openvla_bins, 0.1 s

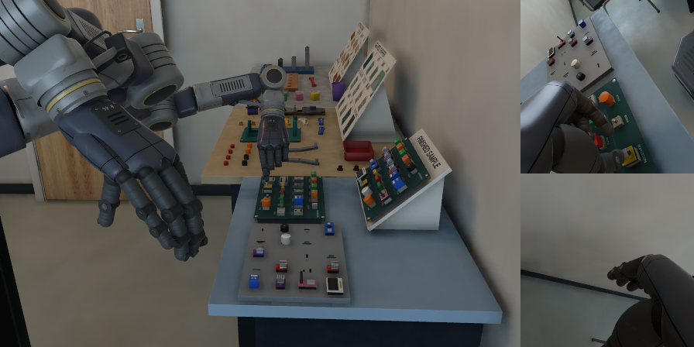R -117 56 548, 2 93 38, 90 15 -42, 96, tips 15 -12 123, 21 106 124, 4 106 125, -13 107 122, -28 104 102. L 16 0 1298, 2 94 35, 5 -35 94, 9, tips 15 -29 125, 15 -64 126, 7 -44 71, -10 -41 63, -22 -40 57. Base. Camera 1355, -3 -93 -38

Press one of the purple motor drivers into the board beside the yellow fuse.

128 128 128 128 128 128 255 128 128 128 128 128 128 128 128 128 128 128 128 128 128 128 127 131 111 128 128 128 29 128 128 128 128 128 128 128 129 129 128 128 128 128 129 130 128 128 128
